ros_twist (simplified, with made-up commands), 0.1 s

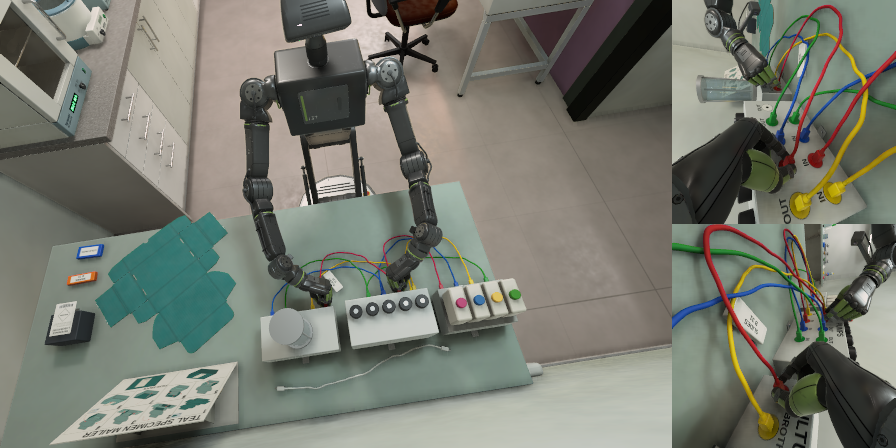R 682 -105 54, 67 7 -74, -10 100 1, 0, tips 18 38 124, 17 59 126, 6 45 62, -10 43 56, -22 42 51. L 683 154 109, 66 3 -75, -3 100 2, 0, tips 18 -38 124, 16 -59 126, 6 -45 63, -10 -43 56, -22 -42 51. Base. Camera 904 -13 1175, -42 -1 -91, 13 99 -7

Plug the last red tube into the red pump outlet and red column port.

right_twist: {linear: {x: -0.031, y: 0.011, z: -0.001}, angular: {x: 0.00, y: 0.00, z: 0.00}}
right_gripper: {position: 0.000}
right_thumb: {thumb_x: 0.000, thumb_y: 0.000, thumb_z: 0.000}
right_index: {index_x: 0.000, index_y: 0.000, index_z: 0.000}
right_middle: {middle_x: 0.000, middle_y: 0.000, middle_z: 0.000}
right_ring: {ring_x: 0.000, ring_y: 0.000, ring_z: 0.000}
right_little: {little_x: 0.000, little_y: 0.000, little_z: 0.000}
left_twist: {linear: {x: -0.023, y: -0.010, z: -0.006}, angular: {x: 0.00, y: 0.00, z: 0.00}}
left_gripper: {position: 0.001}
left_thumb: {thumb_x: 0.000, thumb_y: 0.000, thumb_z: 0.000}
left_index: {index_x: 0.000, index_y: 0.000, index_z: 0.000}
left_middle: {middle_x: 0.000, middle_y: 0.000, middle_z: 0.000}
left_ring: {ring_x: 0.000, ring_y: 0.000, ring_z: 0.000}
left_little: {little_x: 0.000, little_y: 0.000, little_z: 0.000}
cmd_vel: {linear: {x: 0.000, y: 0.000}, angular: {z: 0.00}}
